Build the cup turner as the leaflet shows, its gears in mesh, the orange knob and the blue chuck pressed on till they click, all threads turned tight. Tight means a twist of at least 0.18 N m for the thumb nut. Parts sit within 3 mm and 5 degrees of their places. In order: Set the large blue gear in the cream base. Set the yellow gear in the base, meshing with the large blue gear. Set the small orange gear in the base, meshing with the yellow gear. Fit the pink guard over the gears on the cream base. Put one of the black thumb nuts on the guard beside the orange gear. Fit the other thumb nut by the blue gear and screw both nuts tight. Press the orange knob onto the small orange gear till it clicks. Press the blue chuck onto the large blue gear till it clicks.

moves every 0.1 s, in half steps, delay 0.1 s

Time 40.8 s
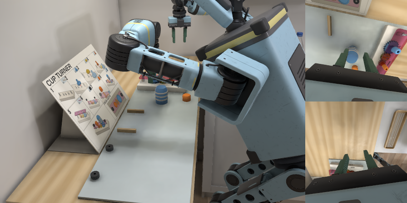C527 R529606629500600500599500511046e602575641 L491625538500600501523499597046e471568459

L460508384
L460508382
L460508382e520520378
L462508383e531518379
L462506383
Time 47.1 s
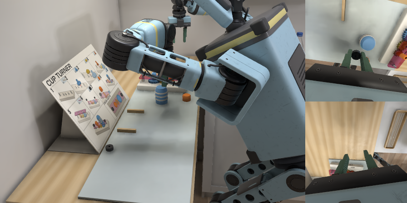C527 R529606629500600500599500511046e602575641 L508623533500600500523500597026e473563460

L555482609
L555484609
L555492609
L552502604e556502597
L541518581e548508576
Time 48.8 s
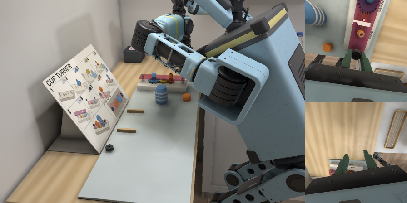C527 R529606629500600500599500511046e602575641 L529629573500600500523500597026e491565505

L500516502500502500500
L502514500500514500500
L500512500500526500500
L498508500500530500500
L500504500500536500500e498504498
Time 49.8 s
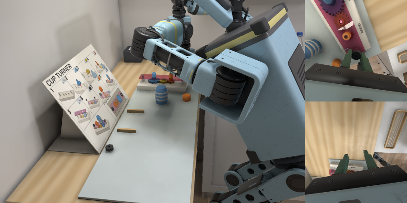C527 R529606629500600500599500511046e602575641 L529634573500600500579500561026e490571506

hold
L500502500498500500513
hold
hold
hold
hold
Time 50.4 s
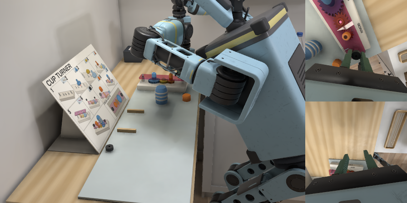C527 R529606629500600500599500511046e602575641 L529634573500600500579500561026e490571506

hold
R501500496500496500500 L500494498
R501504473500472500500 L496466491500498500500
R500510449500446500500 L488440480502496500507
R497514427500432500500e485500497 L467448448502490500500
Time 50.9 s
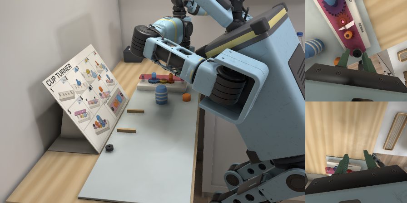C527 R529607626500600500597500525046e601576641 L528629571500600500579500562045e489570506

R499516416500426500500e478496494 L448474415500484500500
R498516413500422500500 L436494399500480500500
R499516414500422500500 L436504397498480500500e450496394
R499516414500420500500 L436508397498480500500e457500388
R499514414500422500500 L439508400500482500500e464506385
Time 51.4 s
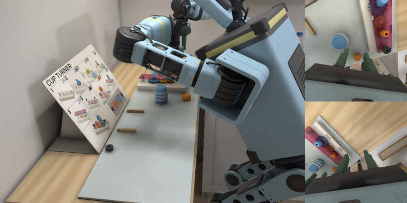C527 R529611603499600500556500583046e595576640 L513624547500600500568500574046e477565483

R499516414500424498500 L438508398500482500500e474508383
R499518416500424498500 L438508398498482500500
R500522420500422500500 L438508398498480500500
R500526429500422500500 L438510398500480498500
R499526443498426500500e462514483 L436510397500482500500e513520375
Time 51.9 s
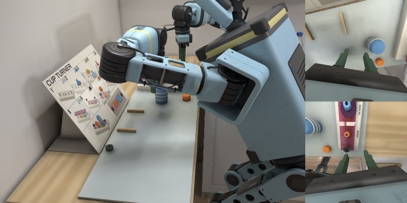C527 R529616580500600501485499599046e582578635 L496626519500600500553500585046e471569450

R500528459498436500500e475516489 L436508399498482500500
R502528479500462500500e484516493 L439506402498482500500
R500528492500486500500e493512497 L439508400498480500500
R500518498e500510502 L438508398500480500500
R500508500 L436508397500480500500
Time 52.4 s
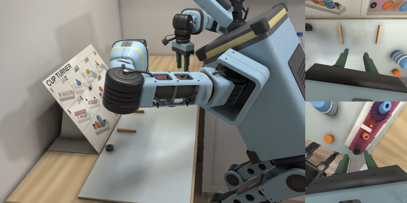C527 R528624573500600500448500586046e575582633 L479629491500600500537500593046e478576417

R500502500 L438508398498482500500
L439508400498482500500
L440510404500482500500
L440516408500480500500
L455524428498482500500
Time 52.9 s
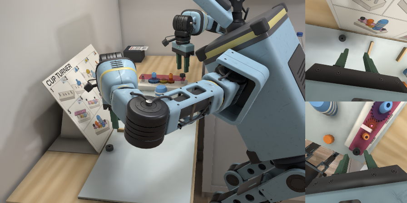C527 R528624573500600500449500586046e575583633 L462631464501600500520499598046e492586395

L467528448498484502500
L480528473
L492526491
L498518498
L500510500
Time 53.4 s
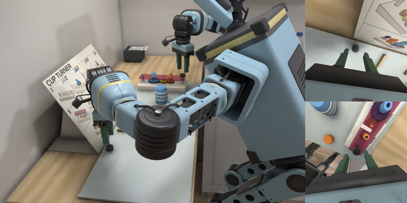C527 R528624573500600500449500586046e575583633 L456639454500600500511500599046e498590389

hold
hold
hold
R498514502 L500516500
R498528502 L500532498
R498532502 L499536496502500498500
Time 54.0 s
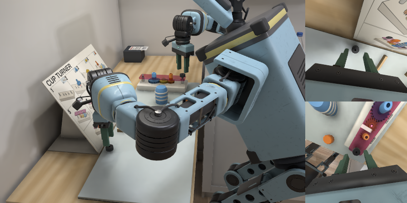C527 R528625573500600500449500586046e575584633 L456641454500600500512501599046e498590389

R500526500 L500532498
R500520500 L500524500
R500516500 L500518500
R500510500 L500510500
hold
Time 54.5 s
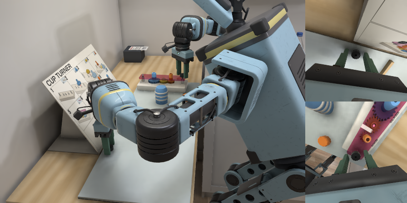C527 R528632573500600500449500586046e575588633 L456648453501600500512500599046e499591389

hold
R500498500500500500469 L500500500500500500469
hold
R500500500
hold
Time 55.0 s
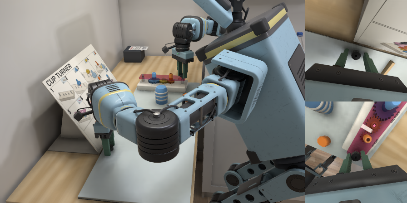C527 R528632573500600500449500586026e575588633 L456649453501600500512500599046e499591389

hold
hold
hold
hold
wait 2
L504470520500492500500
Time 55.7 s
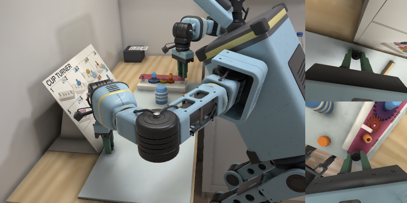C527 R528632573500600500449500586025e575588633 L456649453501600500512500599026e499591389

L509444545500484500500
Re500500502 L516448578500478500500e454470544
L521464604500474500500
L522472618500470500500
L522480620500470500500
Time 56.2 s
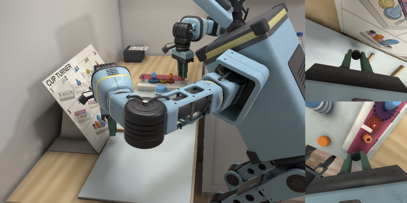C527 R528632573500600500449500586025e575588633 L459639469500600500496500600026e489586398

L522482620500470500500
L524482620502470500500e450466604
L523482622502468500500e458466604
L522480618502470500500e467470609
L522482620502470500500e475476615
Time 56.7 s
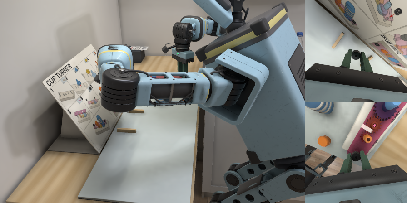C527 R528632573500600500449500586025e575588633 L465633502500600500467500594026e474577425

L522482620502470500500e485476615
L522482620500470500500
L524480618500470502500
L524482618502470502500
L522482620502470500500e522484616
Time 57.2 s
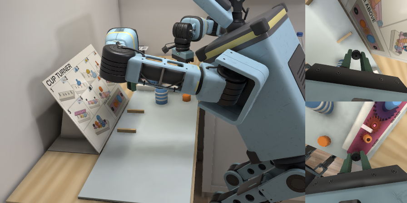C527 R528632573500600500449500586025e575588633 L472628535500600499442501581026e470571458

L522482620500470500500e532486616
L523480622500470502500e542490618
L522486618502470500500e550498614
L519490614502470500500
L517502594500472502500
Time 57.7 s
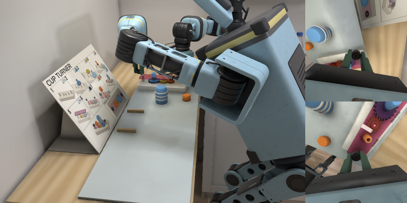C527 R528632573500600500449500586025e575588633 L478623568501600500421501561026e480568491

L512514571500476502500
L504524538502486502500
L499526515
L498518502
L500510500
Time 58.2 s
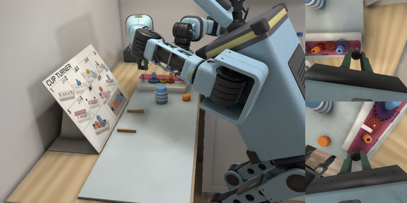C527 R528632573500600500449500586025e575588633 L481627584500600501411500546026e490573507

hold
L498500498
hold
hold
L498508500
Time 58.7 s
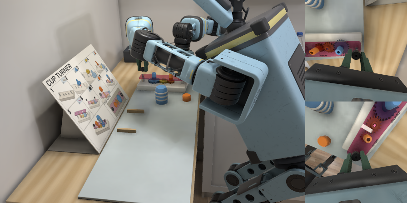C527 R528632573500600500449500586025e575588633 L481628584500600501412500547026e489573507

L496518499498500500500
L496520499
R500500500500502500500 L498514500500502498500
R500500500500514500500 L500512500500512500500
R500500500500526500500 L500512500500524500500
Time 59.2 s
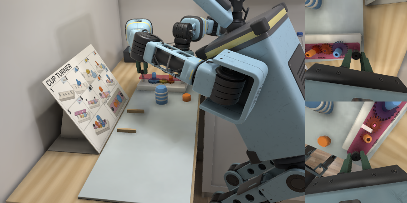C527 R528632573500600500449500586025e575588633 L481632584500600500412500547026e489575507

R500500500500530500500 L500510500500532500500
R500500500500536500500 L498508500500538500500e500500502
R500500500500568500500e500490498 L500504500500568500500
R500500500500600500500 L498502500500600500500
R500500500500614498500 L498502500500614500500
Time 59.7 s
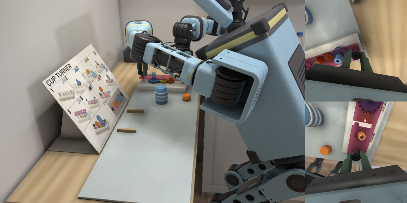C527 R528632573500600500496500600025e576586633 L481634584500600500445500583026e489577507

R500500500500616498500e502488502 L498502500500616500500e496508499
R500500500500618498500 L498502500500618502500
R500500500500618498500 L500502500500618502500e496504499
R500500500500620498500 L498502498498618502500
R500500500498620500500e504488501 L498502498498618502500e500502498
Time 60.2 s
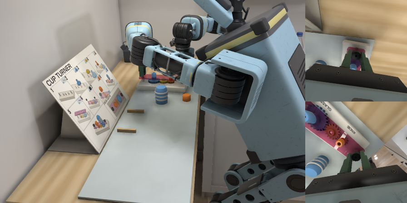C527 R528632573500600501587500549025e576584633 L481634584500600500549500587026e488579507

R500500500498618500500 L498502498500618500500
R500500500500618498500 L498502498498618502500
R500500500500618498500e504486497 L498502498498618502500e498504502
R500500500498618500500 L498502498498620502500
R500500500498618498500 L498502498498618502500
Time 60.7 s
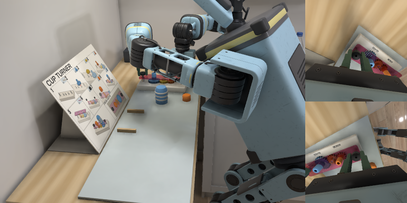C527 R528633573500600501588500453025e576581633 L481634584500600500600500506026e488580507

R500500500500618498500e502488500 L498500498498616502500e500500498
R500500500500616498500 L498500498500616502500
R500500500498616498500 L498500498500618502500
R500500500498618498500e504484499 L498500498500618502500e498502498
R500500500498620498500 L498500498500618502500
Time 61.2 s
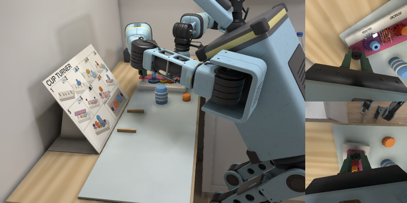C527 R528633573500600501497501400025e577578633 L481634584501600500550500413026e487582507

R500500500498618498500 L498500498500616502500
R500500500498618498500 L498500498500618502500e498502500
R500500500498618498500e504484497 L498500500500618502500
R500500500498618500500 L498500500500618502500
R500502500500618500500 L498500500500620502500
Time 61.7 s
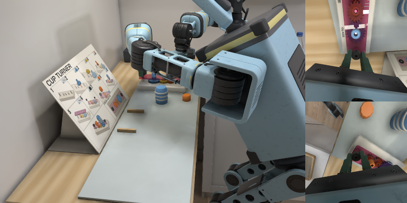C527 R528633573500600500409500458025e577574632 L481634584501600500445500417026e488583507

R500502500500610498500 L498500500500612502500e499498496
R500500500498568500500 L498500500500568502500
R500500500500526500500
hold
hold
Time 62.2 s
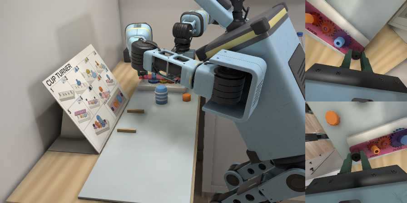C527 R528633573500600500405500532025e578571632 L481634584501600500403501478026e488583507

R500500500500500500510 L498500500500500502510
R500500500500500500509 L498500500500500502509
hold
hold
R500500500500492500500 L500500500500492500500
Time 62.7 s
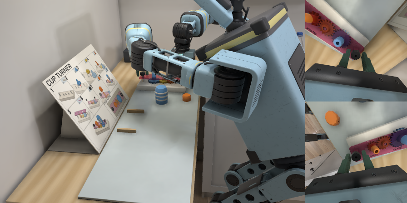C527 R528633573500600500405500532034e578571632 L481634584500600500403500478035e488583507

R500500500500452500500 L502498500500452500500
R500500500500410500500e501510504 L504498501502410500500
R500502500500392500500 L502498502502392500500
R500500500500388500500 L500498500500388500500e502492498
R500500500500386500500 L500500500500388500500
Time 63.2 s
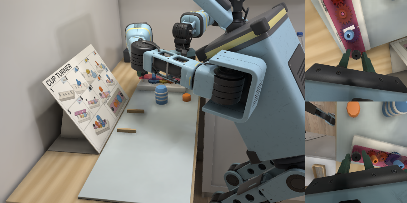C527 R528633573500600500406500467034e577573632 L481634584500600500437500422035e487583507

R500500502500386502500e500508502 L500500500500386500500
R500500500500386502500 L502502500502386498500
R500500500500388500500 L502500500502388500500e498496498
R500502500500386500500e498514502 L500500500500386500500
R500500500500386502500 L498498500500386500500
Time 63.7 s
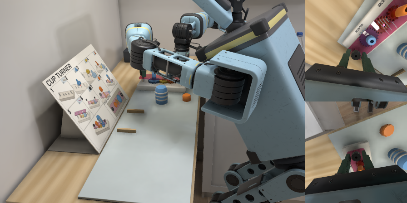C527 R528633573501600500484500401034e577577633 L481634584500600500538500408035e487582507

R500498500500386502500 L500498500502388500500
R500502500500386500500 L502506498500386498500
R498500500500388500500e498508500 L500500500500386498500e503494504
R500500500500388500500 L500500500500386500500
R502500500500388500500 L500498500500388500500
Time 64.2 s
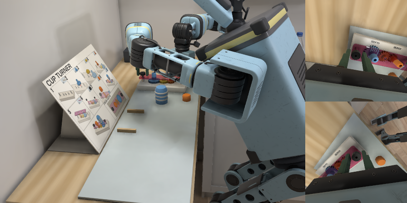C527 R528633573500600500579500438034e576580633 L481634584500600500599500489035e488580507

R500500500500386502500e500510502 L500498500502388500500e500490500
R500500500500386502500 L500502500500386500500
R500500500500386500500 L500500500500386500500
R500500500500386500500e500508502 L500500500500386500500
R498500500500388500500 L500500500502388500500
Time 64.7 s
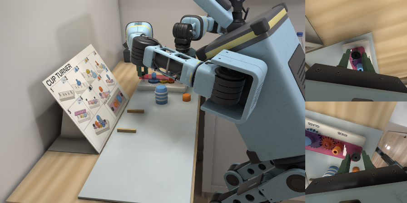C527 R528633573500600500592500539034e576584633 L481634584500600500558500582035e488579507

R500500500500386500500 L500500500502386500500e502490500
R500500500500386502500 L500500500500386500500
R500500500500388502500e500504500 L500498500500388500500
R500500500500388500500 L500500500500388500500
R500500500500390500480 L500500500502390500480
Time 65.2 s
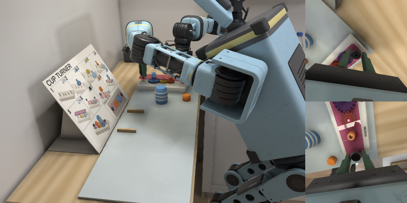C527 R528633573500600500510500600034e576586633 L481633584500600500456500590035e489577507

R500502500500424500500 L500502500500426500500
L500500500500470500500e502494498
hold
L502500500500502500500
R500500500502536500500 L500500500500538500500
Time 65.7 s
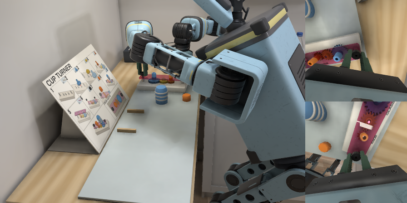C527 R528633573500600499466501594025e575588633 L481634584500600500422500562025e489576507

R500500500502582500500e502486502 L500500500500582500500
R500500500500606500500 L500500500500606500500
R500500500500610500500 L500500500500610500500e500504500
R500500500500610500500 L500500500498610500500
R500500500500610498500 L500500500498610500500
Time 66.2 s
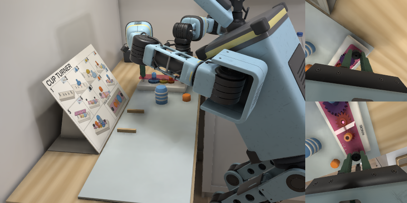C527 R528633573500600500545500589025e576586633 L481634584500600500491500600025e488578507

R500500500500610498500e500486498 L500500500500610500500e498504500
R500500500500610498500 L500500500500610500500
R500500500500612498500 L500500500498612502500
R500500500500610498500 L500500502498612502500e500502502
R500500500500610498500e500486498 L500500502498610500500
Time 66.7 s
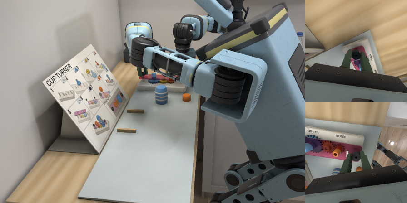C527 R528633573499600500600501497025e576583633 L481634584500600500587500549025e488580507

R500500500500612498500 L500500502500610502500
R500500500498610498500 L500500502500610502500
R500500500498610498500e500490500 L500500502498610502500
R500500500498610498500 L500500502500610502500
R500500500498610498500 L502500502500612502500e500498498
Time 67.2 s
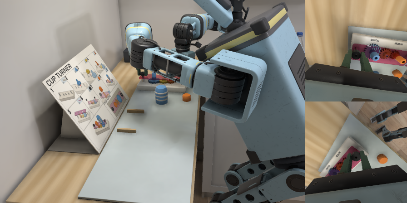C527 R528633573499600501556501417025e576580633 L481634584500600500591500459025e487581507

R500500500498610498500 L502500502500610502500
R500500500498610498500 L502500502500610502500
R500500500498610498500e504486499 L502500502500610502500
R500500500498610500500 L502500502500610502500e498502500
R500500500498610500500 L502500502500610502500
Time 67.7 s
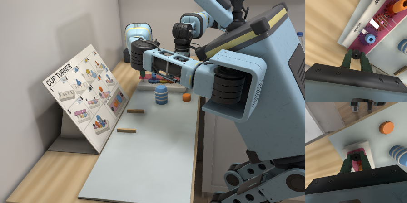C527 R528633573500600501457501410025e577576633 L481634584501600500511500401025e487582507

R500500500498608500500 L502500502500610500500e502496498
R500500500498610500500 L502500500500610500500
R500500500498610500500 L502500500500610500500
R500500500498612500500 L502500500500612500500
R500500500498608500500 L502500500500608500500
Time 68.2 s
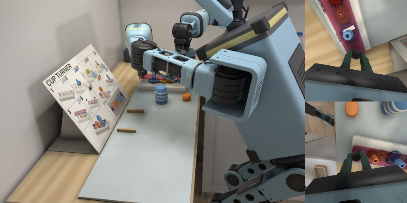C527 R528633573500600500400501491025e577573632 L481634584500600500420500440025e488583507

R500500500498572500500 L502500500500572500500e500494498
R500500500500530500500 L502500500500530500500
Re502494500
hold
hold
